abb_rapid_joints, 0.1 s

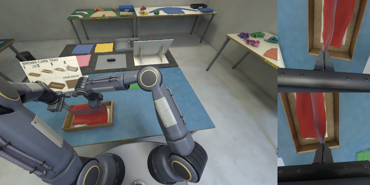R joints -33 66 37 70 -56 74 -11, 430 206 166, 17 0 -98, 98 0 17, 2. L joints -13 22 -50 103 8 43 -128, 431 414 166, 17 0 -99, -99 0 -17, 2. Torso joints 508. Base. Camera 48 -7 735, 62 -8 -78, -13 -99 0
T_ROB_R: MoveAbsJ [-32.6,66.4,36.6,69.8,-56.5,73.5,-10.7], vmax, fine, tool0;
T_ROB_R: g_MoveTo 2.0;
T_ROB_L: MoveAbsJ [-13.2,22.4,-49.7,102.7,8.2,43.1,-128.4], vmax, fine, tool0;
T_ROB_L: g_MoveTo 2.0;
Set_torso [507.9];
Set_base [0.0,0.0,0.0];

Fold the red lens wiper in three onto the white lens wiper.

T_ROB_R: MoveAbsJ [-31.7,68.2,36.6,68.1,-57.7,73.1,-11.9], vmax, fine, tool0;
T_ROB_R: g_MoveTo 0.0;
T_ROB_L: MoveAbsJ [-11.0,25.2,-47.8,101.0,10.2,42.3,-129.2], vmax, fine, tool0;
T_ROB_L: g_MoveTo 1.2;
